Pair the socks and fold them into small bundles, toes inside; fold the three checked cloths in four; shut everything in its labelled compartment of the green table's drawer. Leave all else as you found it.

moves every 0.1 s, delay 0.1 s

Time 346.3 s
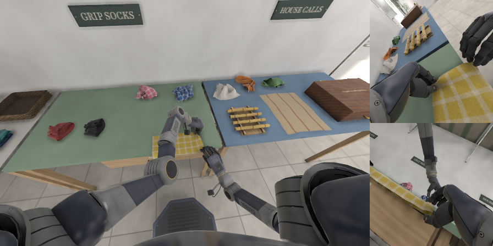C552 R527673328459550576477413544036t515522624i521572626m504572625r488573621l472575609e591619234 L519669362503600501404504473000t515461625i523446626m504447626r488453621l472451609e479609283

L499497505
L499496504
L500497502
hold
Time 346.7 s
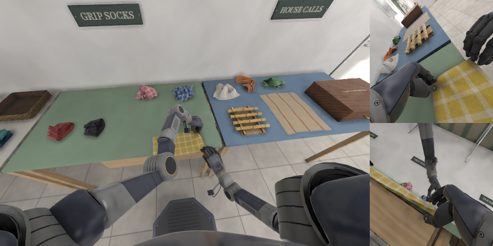C552 R527673327459550576477414544036t515522624i521572626m504572625r488573621l472575609e591619233 L519668364503600501404503473000t515460625i523446626m504447627r488453621l472451609e478607285

L499498500
hold
hold
R499500500
R499500501 L500499498
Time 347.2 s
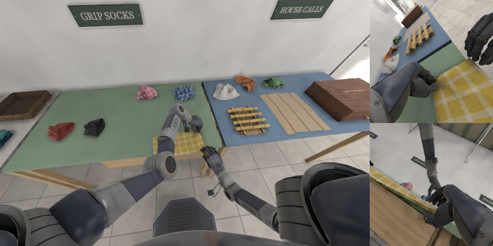C552 R527673327459550576477413544036t515522624i521572626m504572625r488573621l472575609e591619234 L519668364503600501404503473000t515460625i523446626m504447627r488453621l472451609e478606286

R498499503 L500500497
R498499505 L499500496
R498499507 L499499495
R498499508 L499499495
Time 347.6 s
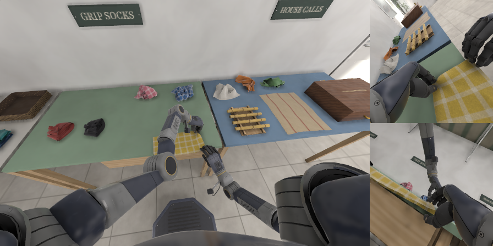C552 R526673329459550576477414544036t515522624i521572626m504572625r488573621l472575609e590620234 L519668364503600501404503473000t515460625i523446626m504447627r488453621l472451609e478607285

R498499508 L500500495
R498499508 L500500496
R498499507 L499500496
R499499505 L499499496
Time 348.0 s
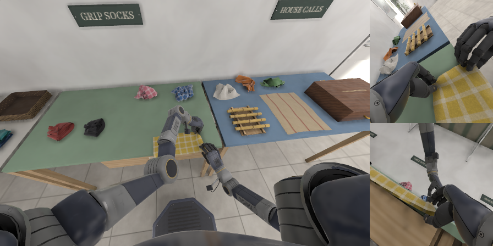C552 R526673333459550576477413544036t515522624i521572626m504572625r488573621l472575609e589621236 L519668362503600501404503473000t515460625i523446626m504447627r488453621l472451609e479608283

R499499503
R499499502 L500499498
hold
R499500499
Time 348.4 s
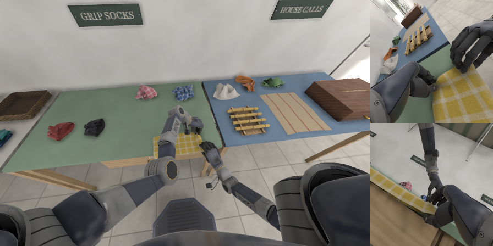C552 R526673335459550576477413544036t515522624i521572626m504572625r488573621l472575609e588622237 L519668361503600501404503473000t515460625i523446626m504447627r488453621l472451609e479609282

hold
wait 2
R499499498
R498499498
hold
